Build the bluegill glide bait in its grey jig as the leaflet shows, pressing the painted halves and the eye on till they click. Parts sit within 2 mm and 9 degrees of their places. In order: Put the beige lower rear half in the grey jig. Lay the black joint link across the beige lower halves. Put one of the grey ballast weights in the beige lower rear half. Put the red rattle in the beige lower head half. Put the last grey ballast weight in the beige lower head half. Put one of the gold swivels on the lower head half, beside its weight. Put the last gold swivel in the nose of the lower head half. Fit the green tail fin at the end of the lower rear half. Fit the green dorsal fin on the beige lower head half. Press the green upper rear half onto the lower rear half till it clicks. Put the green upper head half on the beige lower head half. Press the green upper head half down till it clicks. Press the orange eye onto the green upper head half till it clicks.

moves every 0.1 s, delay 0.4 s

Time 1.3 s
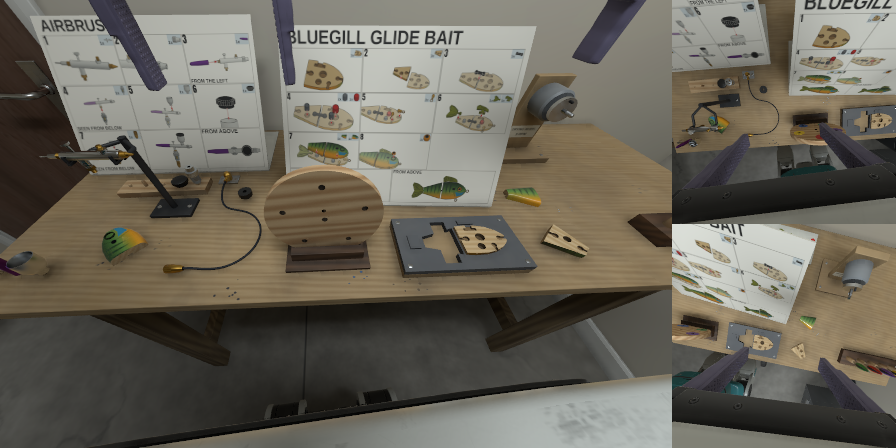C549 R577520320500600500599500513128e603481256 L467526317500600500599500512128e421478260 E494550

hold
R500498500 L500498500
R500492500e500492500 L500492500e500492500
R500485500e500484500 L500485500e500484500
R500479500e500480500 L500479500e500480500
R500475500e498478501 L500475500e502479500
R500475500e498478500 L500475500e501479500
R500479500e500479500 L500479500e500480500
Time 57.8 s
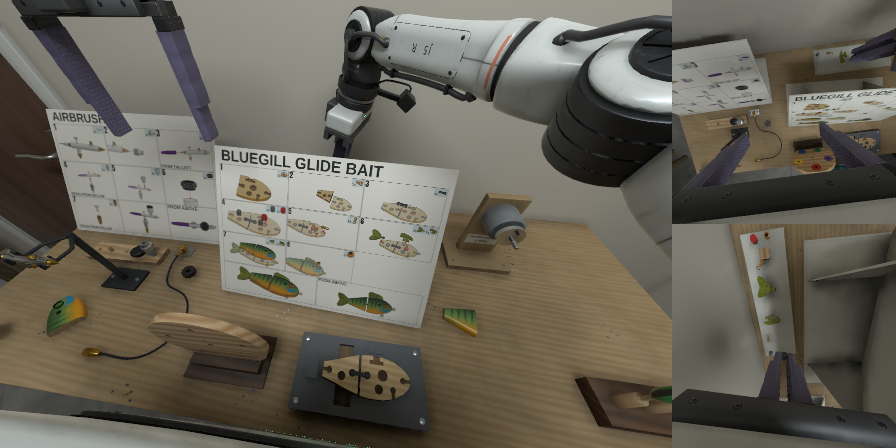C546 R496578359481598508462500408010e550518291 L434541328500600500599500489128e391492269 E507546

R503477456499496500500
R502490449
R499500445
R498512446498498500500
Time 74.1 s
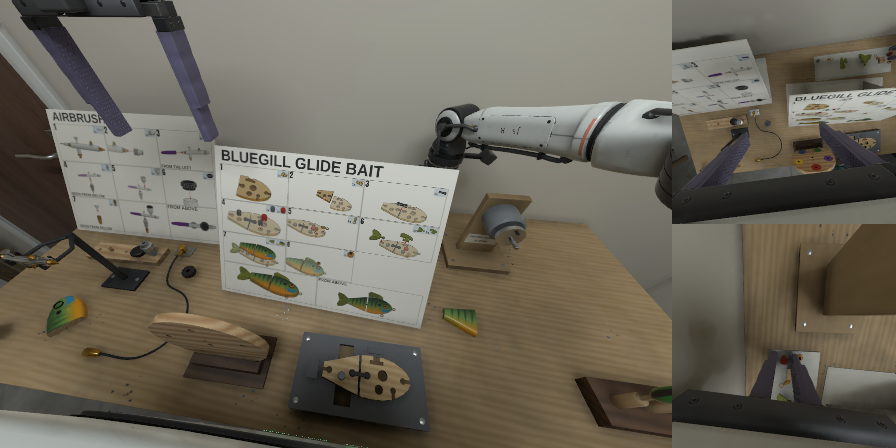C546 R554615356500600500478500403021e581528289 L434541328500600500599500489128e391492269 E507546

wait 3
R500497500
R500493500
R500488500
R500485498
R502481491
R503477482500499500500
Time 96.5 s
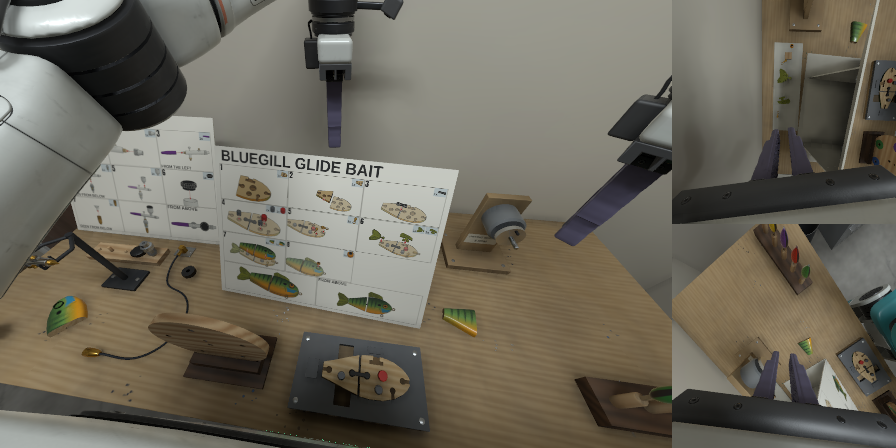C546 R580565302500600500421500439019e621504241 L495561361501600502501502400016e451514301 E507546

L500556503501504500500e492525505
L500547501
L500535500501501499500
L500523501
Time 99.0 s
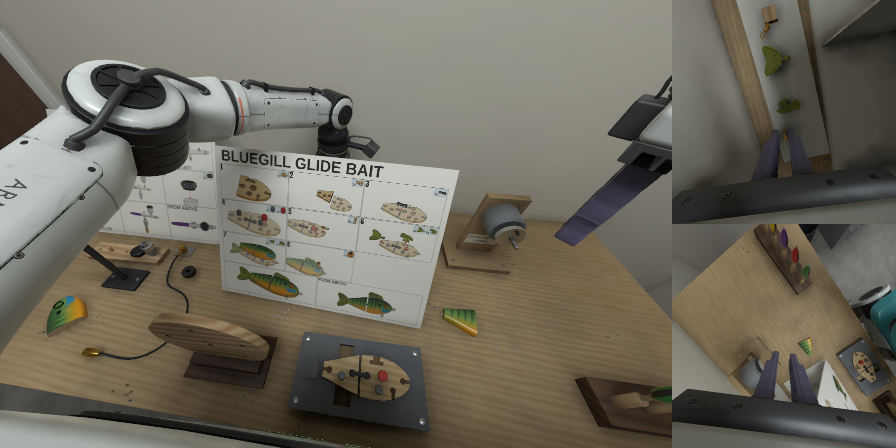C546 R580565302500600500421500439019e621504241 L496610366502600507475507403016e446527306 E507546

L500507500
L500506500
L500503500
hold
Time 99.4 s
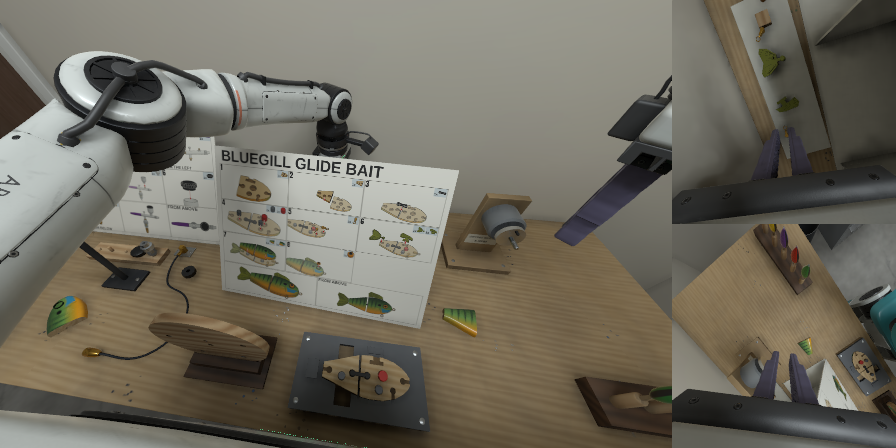C546 R580565302500600500421500439019e621504240 L495608366502600507469507405016e446526306 E507546

hold
L500500501
hold
hold
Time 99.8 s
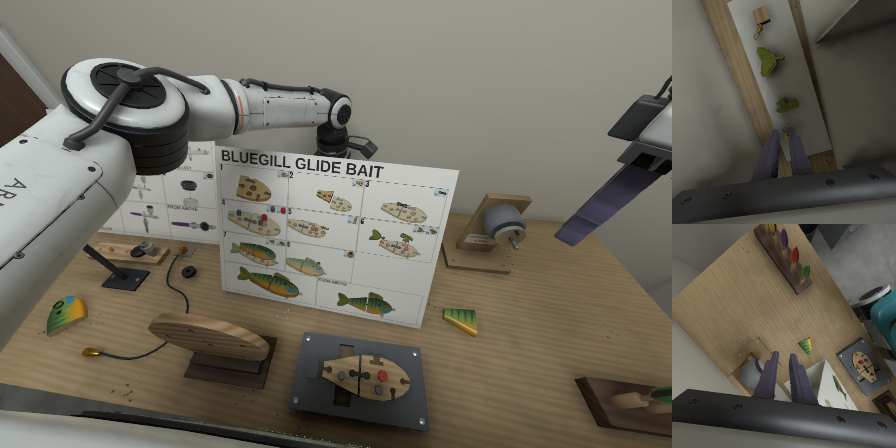C546 R580565302500600500421500439019e621504241 L495610366502600507469507405016e446527306 E507546

hold
L498503500500497500500
L497505501500495500500
L496507501500495500500
L496507501500496500500
L498508500
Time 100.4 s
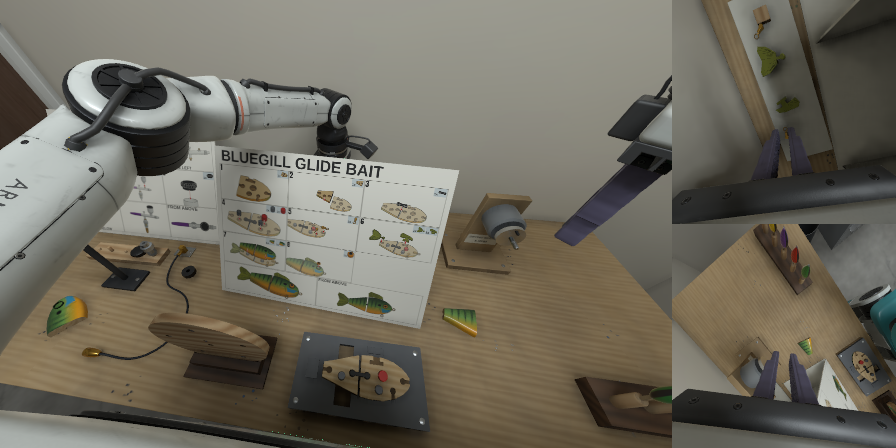C546 R580565302500600500421500439019e621504241 L495611367502600507469507405016e446527306 E507546

L499508500500499500500
L500506500
L500504500
L500503500
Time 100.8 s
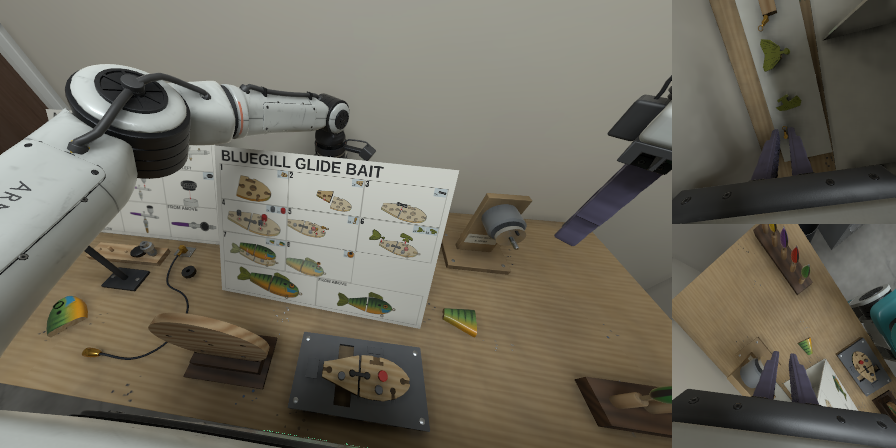C546 R580565302500600500421500439019e621504241 L494613367502600507476507403016e446529306 E507546

L500502500
hold
L500500500500500500484
hold
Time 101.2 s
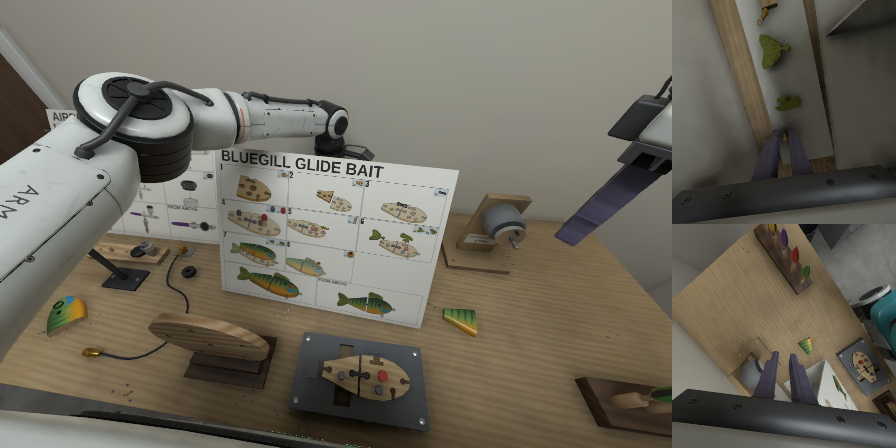C546 R580565302500600500421500439019e621504241 L494616367502600507476507403016e446530306 E507546

hold
hold
hold
hold
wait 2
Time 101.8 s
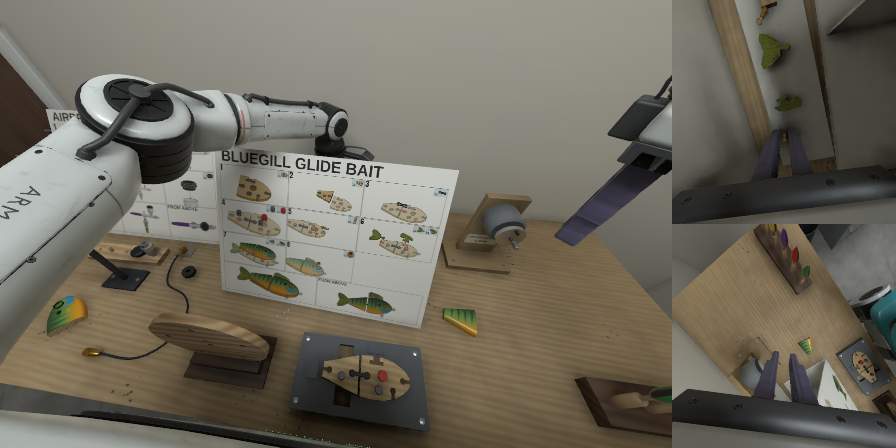C546 R580565302500600500421500439019e621504241 L494616367502600507476507403016e446530306 E507546

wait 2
L500497500
L500494500
L500489500
L500484500
L500476500e501486498
L501468498499501500500e501482496
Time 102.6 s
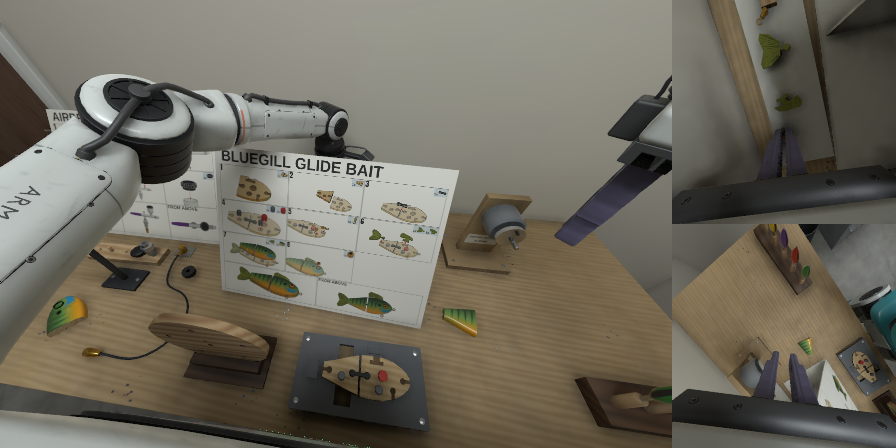C546 R580565302500600500421500439019e621504241 L494616367502600507476507403007e446530306 E507546

L503456495499504500500e499477494
L504448491500506501500e498473493
L504445487500508501500e498472492
L506447483499511501500e499473490
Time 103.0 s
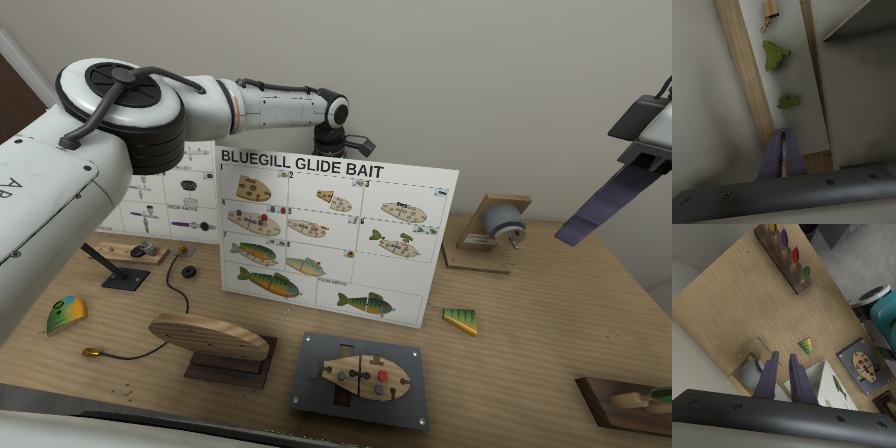C546 R580565302500600500421500439019e621504240 L494609367502600507476507403007e445526306 E507546

L507450480499513501500e500475490
L509452478499515501500e501477489
L510454475499517501500e502478489
L510457473499518501500e502479489
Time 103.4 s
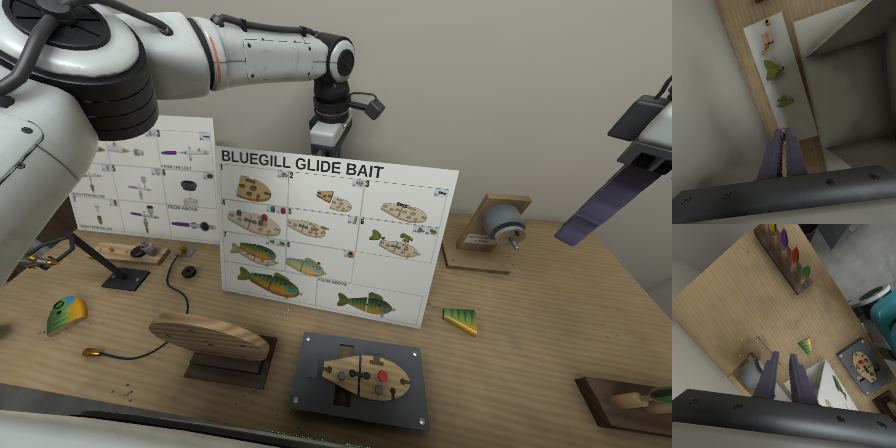C546 R580565302500600500421500439019e621504241 L495587363501600507468507405007e444515303 E507546

L511461470499519501500e501480488
L512465467498520501500e501481487
L512473462498520502500
L512482457499520501500
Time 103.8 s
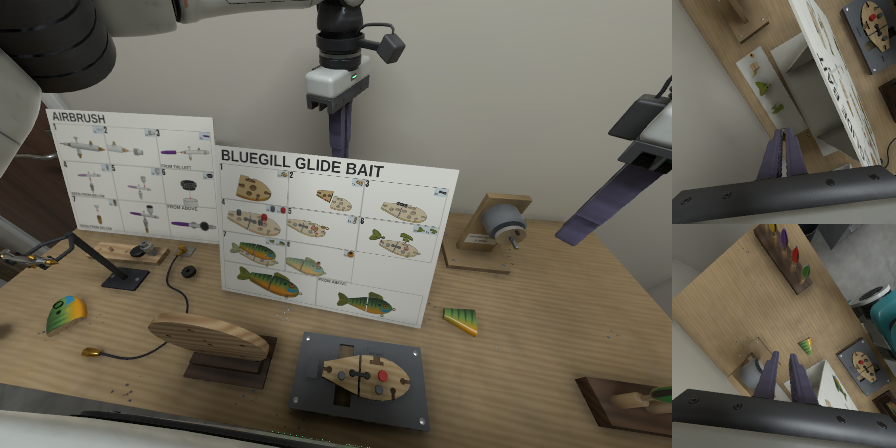C546 R580564302500600500421500439019e621504241 L499565354501600506447506415007e444503298 E507546

L511498454499519500500
L510513453499517500500e487493495
L509526455499514501500e490496498
L509534457499511501500e492501501
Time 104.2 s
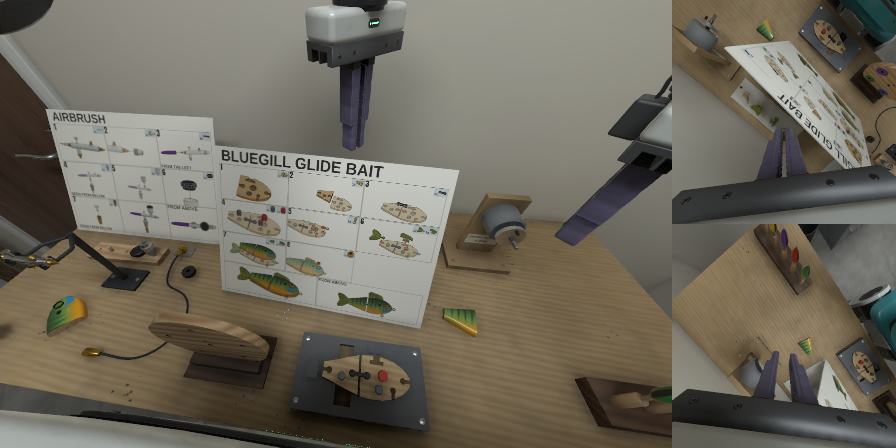C546 R580565302500600500421500439019e621504241 L504550339501600504424503435007e444495292 E507546

L508537458498511500500e495503503
L507537458498511500500e499504503
L507536458499511500500e503504503
L507536458499512500500e507505503
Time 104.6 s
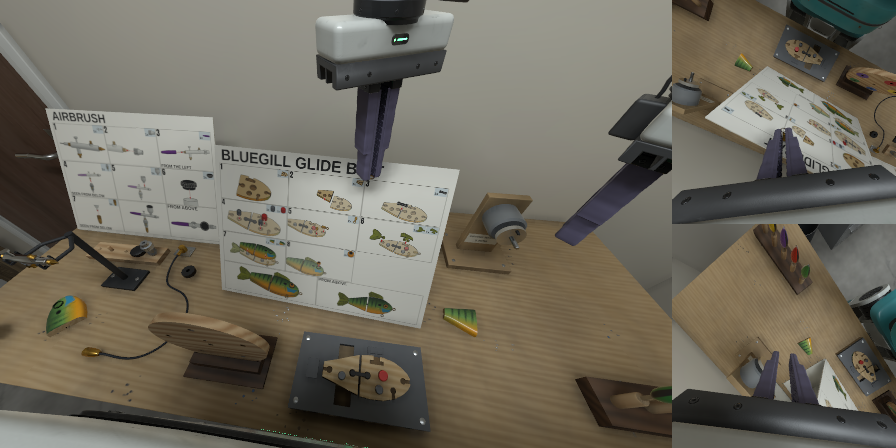C546 R580564302500600500421500439019e621504241 L509554319500600504410502457007e439491290 E507546

L507535458499512500500e511505504
L507535458499512500500e515505503
L506535459499512500500e519506502
L506536459499512500500e523508502
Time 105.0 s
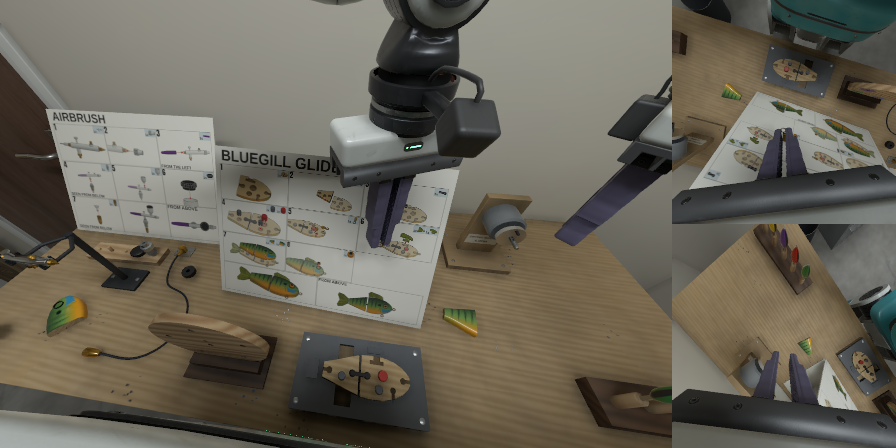C546 R580565302500600500421500439019e621504241 L513571300500600502404501473007e438492291 E507546

L506536459499512500500e527509501
L506536461499512500500e530509499
L505531469499510500500e527509498
L503525478499507500500e521508498
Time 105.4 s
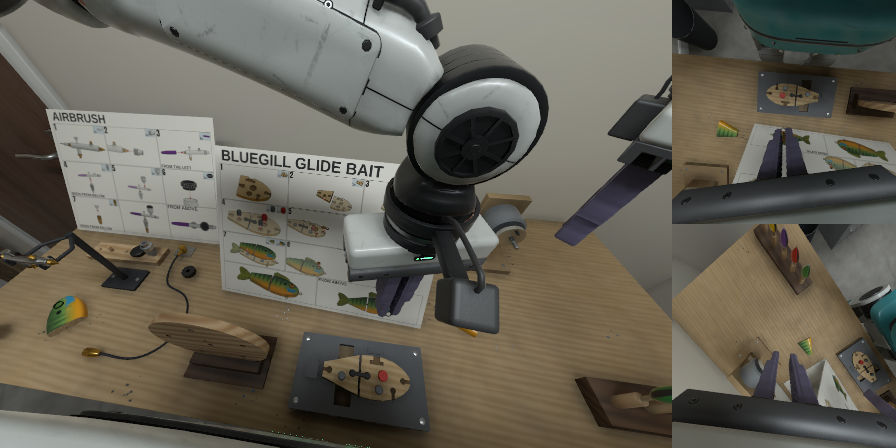C546 R580565302500600500421500439019e621504241 L516586281500600502400500491007e445495292 E507546

L502518486499504499500
L501512492
L500508497500501500500
L500505500
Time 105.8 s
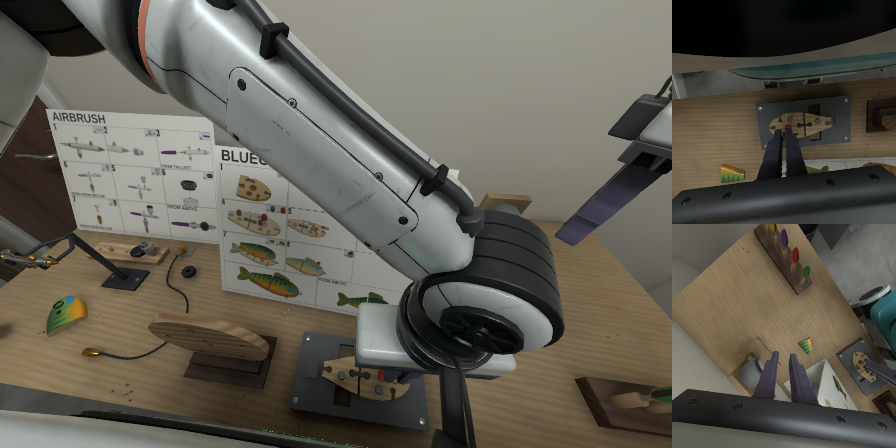C546 R580564302500600500421500439019e621504241 L518602265500600501400500509007e458498292 E507546

L501502500
hold
hold
hold
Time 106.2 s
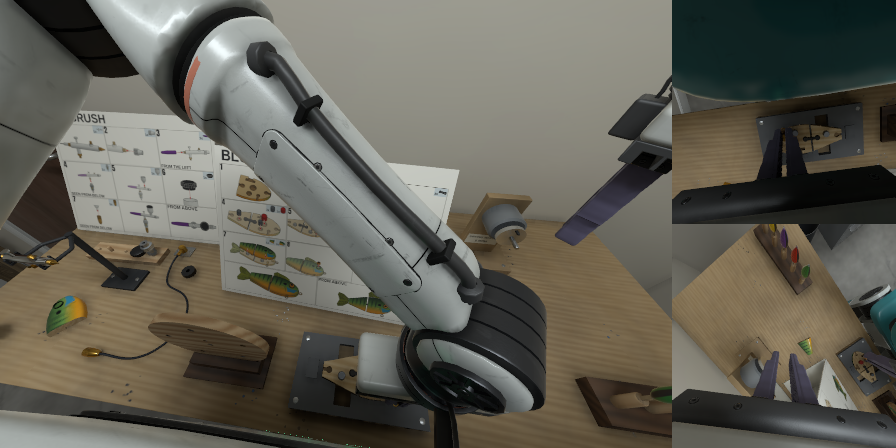C546 R580564302500600500421500439019e621504241 L519608261500600500401500513007e463501291 E507546

hold
L500502499498500500500
L500505498496499501500
L500505498494499501500
L500504499494500501500
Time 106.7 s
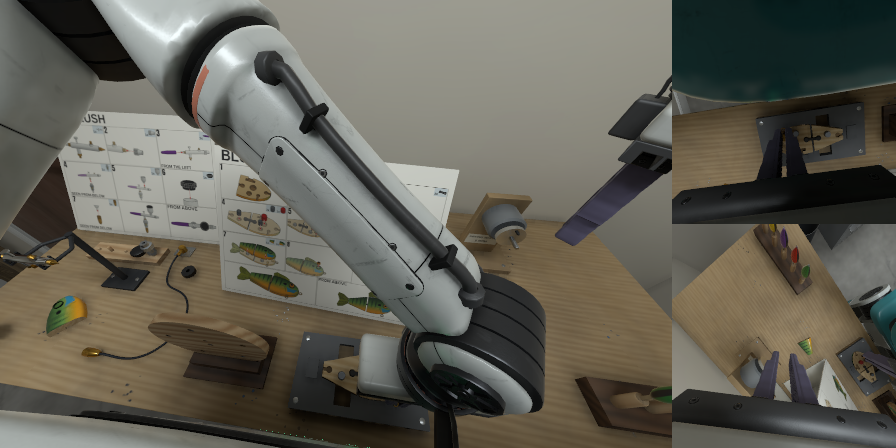C546 R580564302500600500421500439019e621504241 L519609261500600500401500513007e463501291 E507546

L499504500493500501500
L499504501494500501500
L500502502496500500500
L501501501499500500500
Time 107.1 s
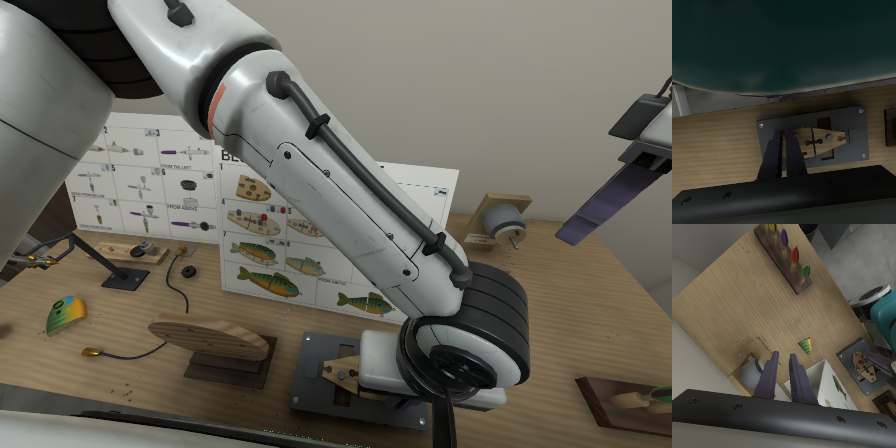C546 R580564302500600500421500439019e621504241 L519610260499600493401500512007e462504294 E507546

L501501501501500500500
L501500501503500500500
L500500501505500499500
L500501500507500499500e509484488
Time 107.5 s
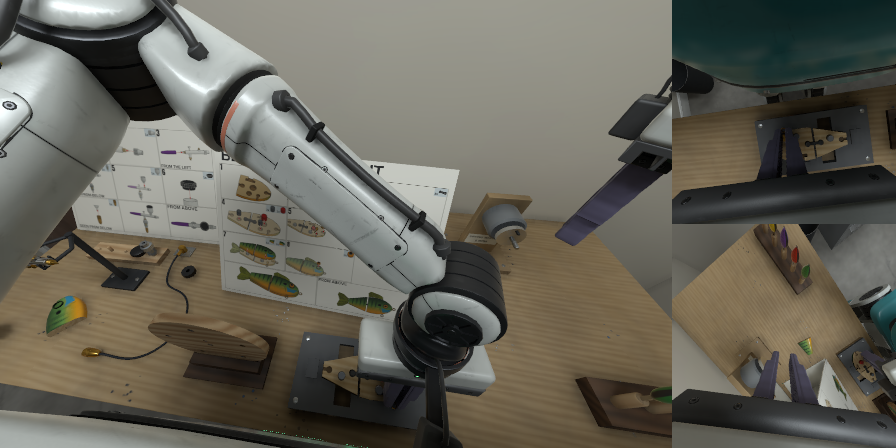C546 R580564302500600500421500439019e621504240 L519611260499599486401500512007e460509297 E507546

L500501499508500499500
L500501499507500499500
L499501499504500499500
hold
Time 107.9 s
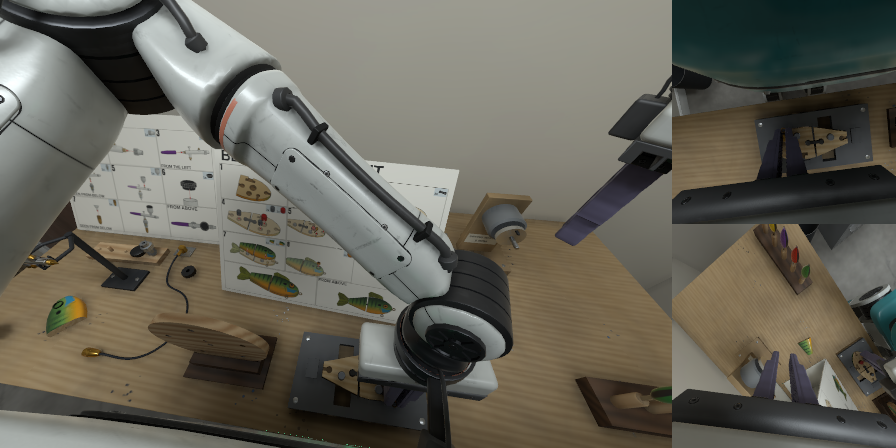C546 R580564302500600500421500439019e621504240 L519612261499600491401500512007e461508296 E507546

L500500500
hold
hold
hold
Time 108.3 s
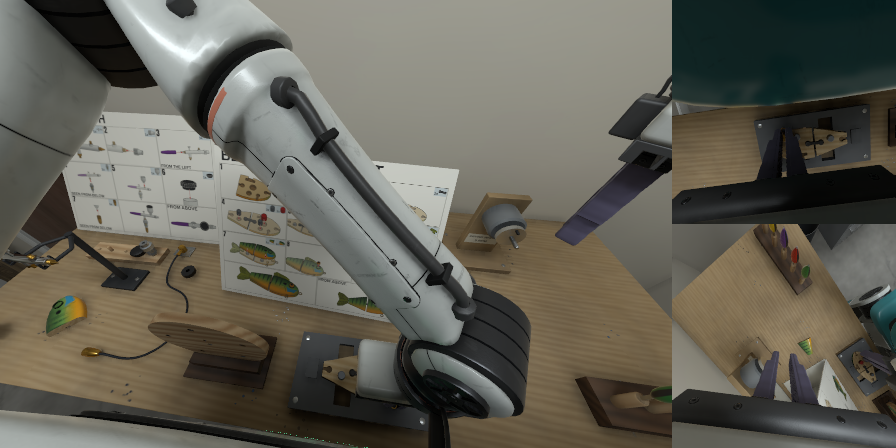C546 R580564302500600500421500439019e621504241 L519612260500600500401500512007e465502291 E507546

L501500500500500500510
L502500500500500500506
hold
hold
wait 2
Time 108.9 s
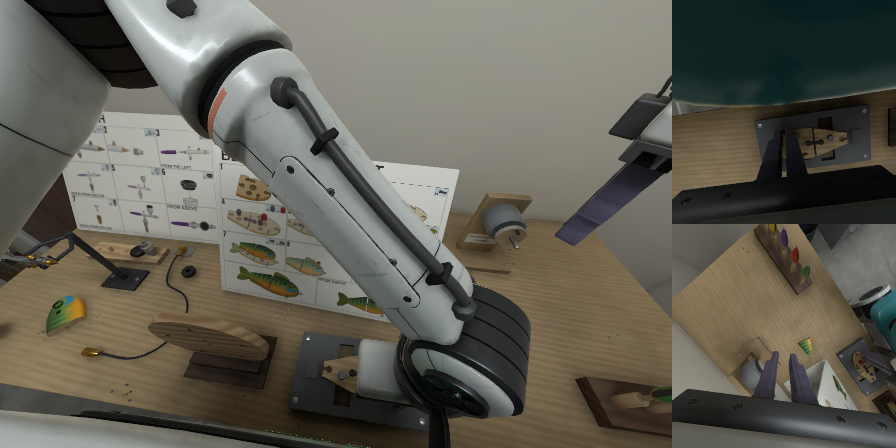C546 R580564302500600500421500439019e621504241 L519612260500600500401500512007e465502291 E507546

hold
hold
hold
R494501509500500500497 L500497500
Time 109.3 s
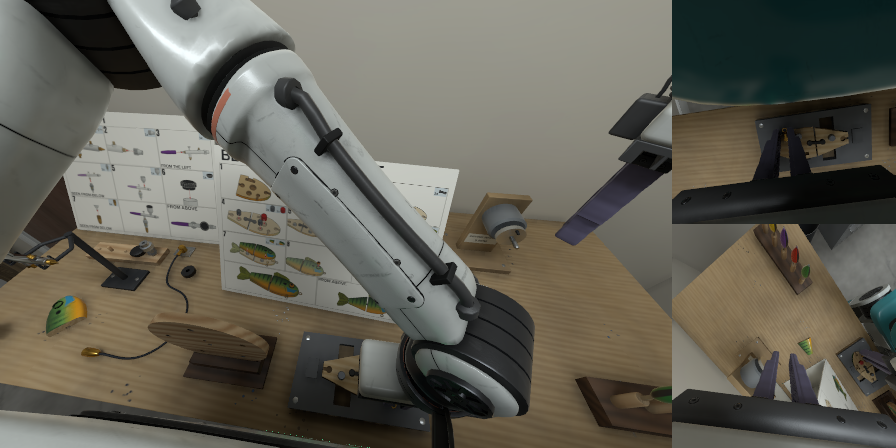C546 R580564302500600500421500439019e621504241 L520612260500600500401500512013e465502291 E507546

R486502519500500500497e486488518 L500494500
R478504531 L499490500
R472506541 L498486501
R470510545 L493481505500498500500
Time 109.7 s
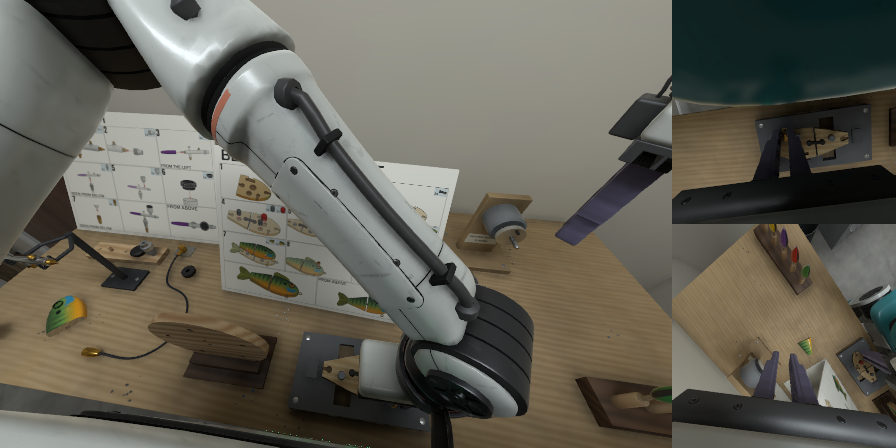C546 R580564302500600500421500439019e621504241 L520612260500600500401500512013e465502291 E507546

R471514545 L487476510500496500500
R472517545502499501500 L475475518500494500500e461487503
R473519544503498501500 L464477525500491501500e449487503
R474523542503497502500 L458480528500489501500e443491502
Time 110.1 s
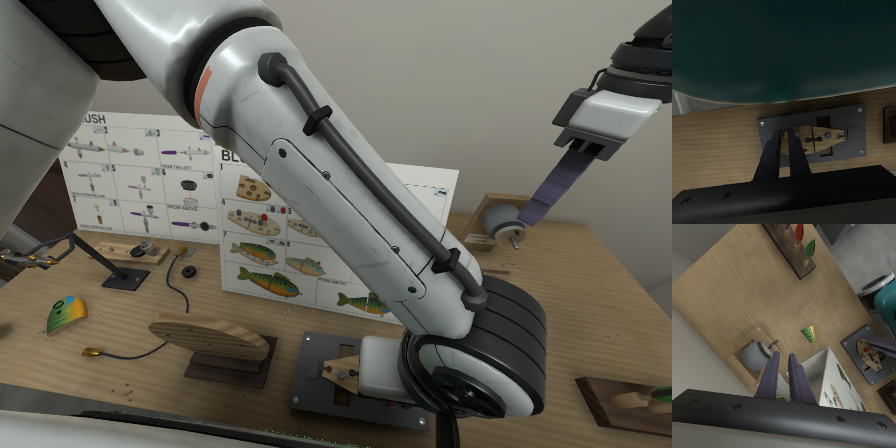C546 R571566315500600499421500439016e612500253 L519608260500600500401500512013e463501291 E507546

R474528539503497502500 L457482529500489501500e442494499
R477534534503497502500 L458482529500489500500e442497494
R479539529503497502500 L458482529500489501500e443500491
R482544523504496502500 L457482529500489501500e446503487
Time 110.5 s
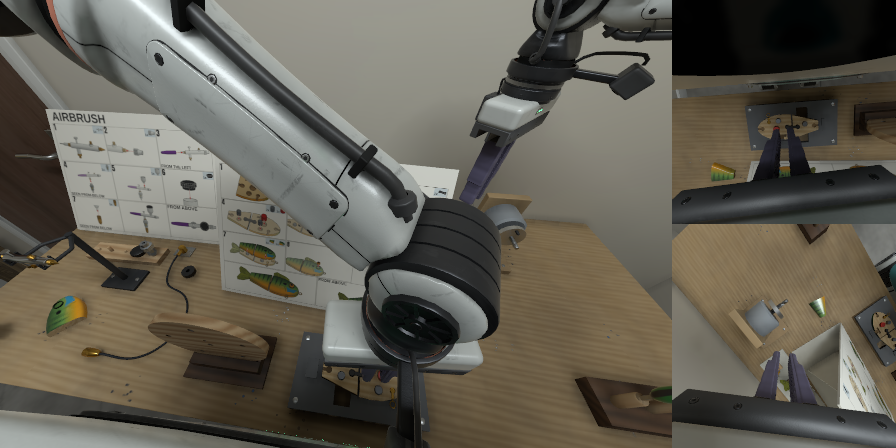C546 R558573334500600500422500438016e597502270 L509597268501600500400501502013e446495292 E507546

R485547518504496502500 L457482530500489501500e449505484
R489541513 L458482530500489501500e453507482
R493531508502499501500 L458482530500488501500e458509481
R496521505 L458481530500488501500e462510480
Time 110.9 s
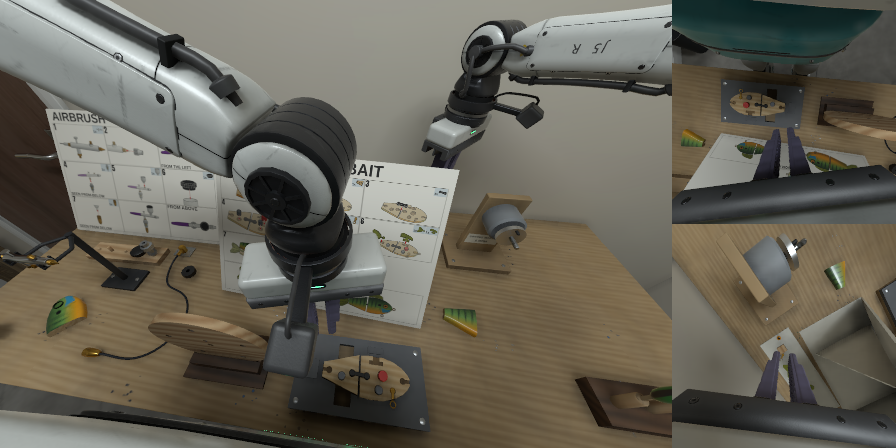C546 R548588349497600502425499434016e586511282 L490589280501600500401501486013e420494290 E507546

R498514502501499500500 L458481530501489501500e467511480
R500508501 L458481530501489502500e472511481
R500504501 L457482530500489502500e477510483
L457482531500489501500e481509485
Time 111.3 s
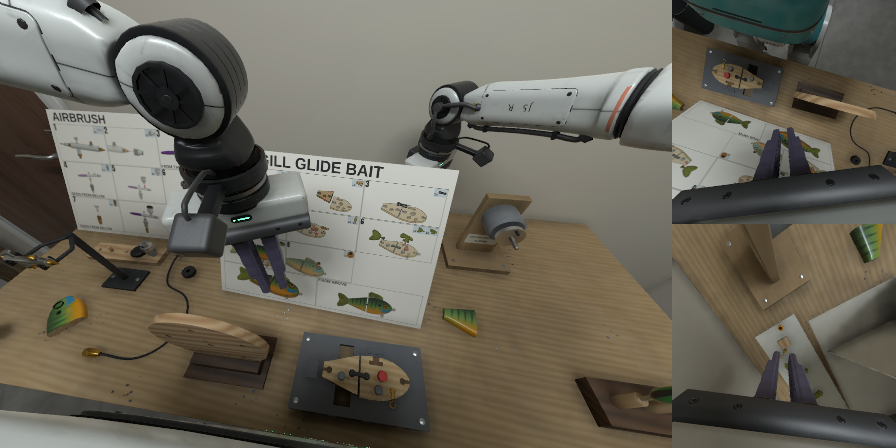C546 R542606355494600506427500431016e582521288 L471581293501600499405501469013e398498281 E507546

L459482530501489501500
L466485525501491502500
L474488520501493502500
L482491514501495501500
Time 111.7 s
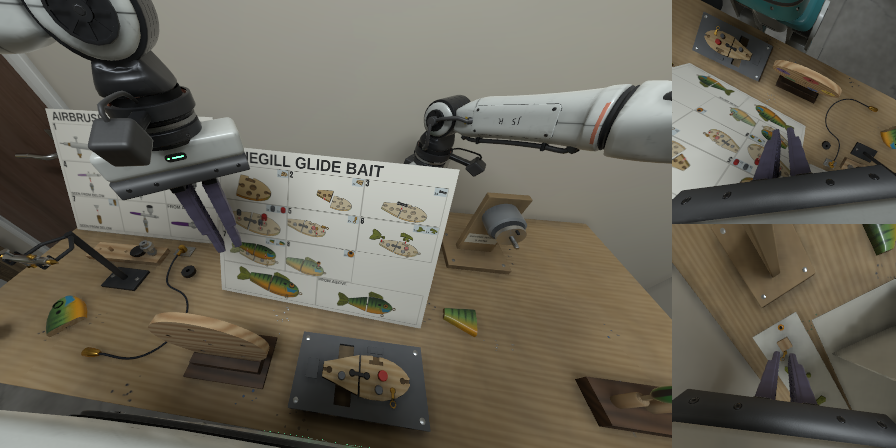C546 R542610356494600506428500431016e581523289 L452573305501600499412500453013e384503273 E507546

L489494508500497501500
L493497505500498501500
L497499504
hold
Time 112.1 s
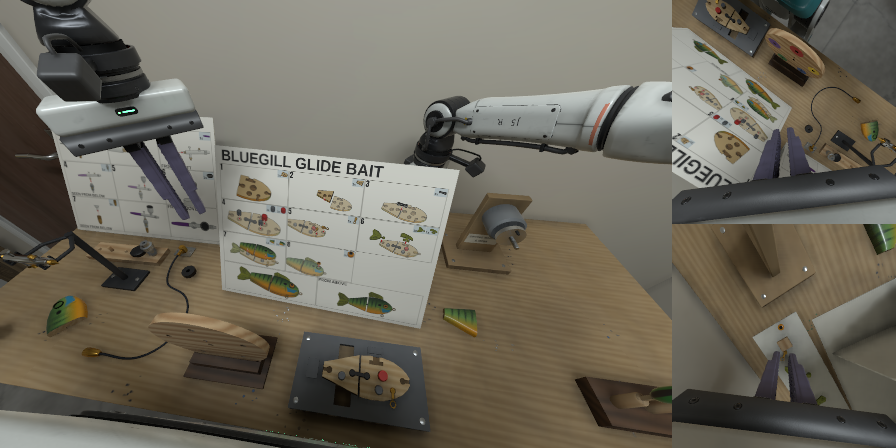C546 R542610356494600507428500431016e581523289 L437566316500600500419500441013e379507269 E507546

hold
hold
R499503501500498500500
R498505503500497500500
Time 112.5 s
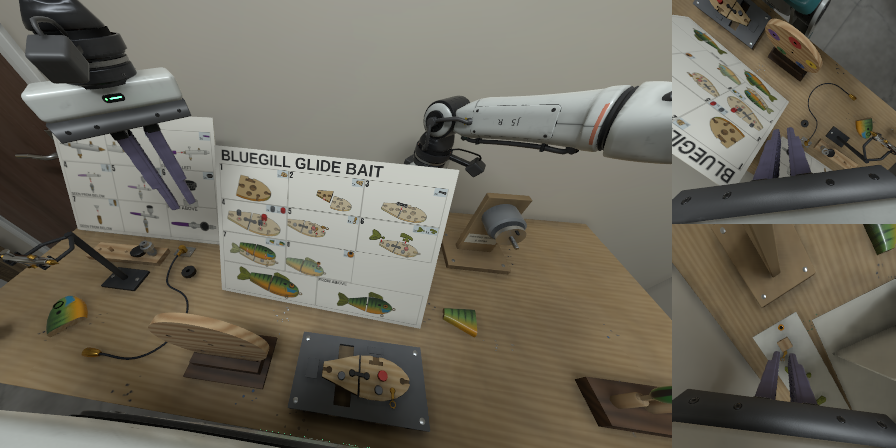C546 R542610356494600507428500431016e581523289 L433565318500600500421500439013e378507268 E507546

R497507504500498500500
R497508503500498500500
R498508502
R500507501
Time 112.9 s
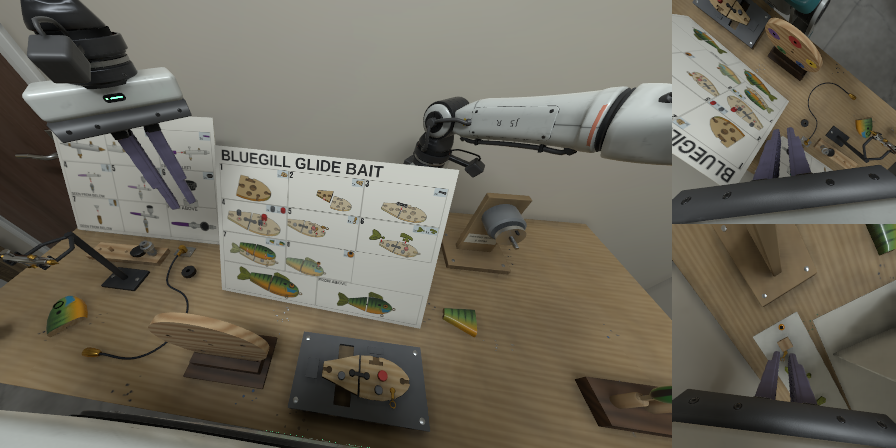C546 R541611356494600506429500430016e581524289 L433565319500600500421500439013e379507268 E507546

R500507500
R500506500
R500503500
R500501500
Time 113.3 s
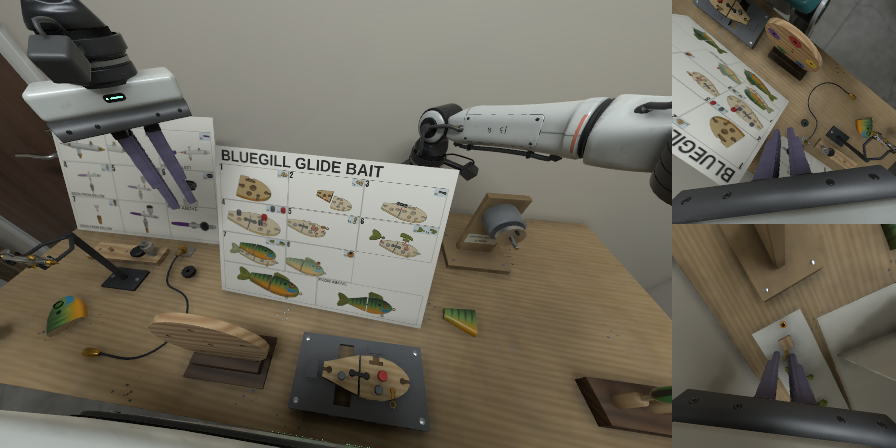C546 R540614358494600506431500428016e579526290 L433565319500600500421500439013e379507268 E507546

R500501500500500500484
hold
R500500500
hold
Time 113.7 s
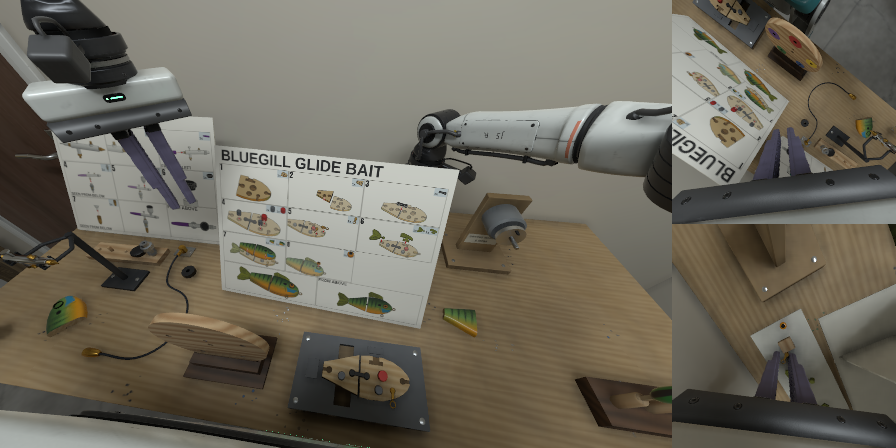C546 R540616357494600506431500428016e579528290 L433565319500600500421500439013e379507268 E507546

hold
hold
hold
hold
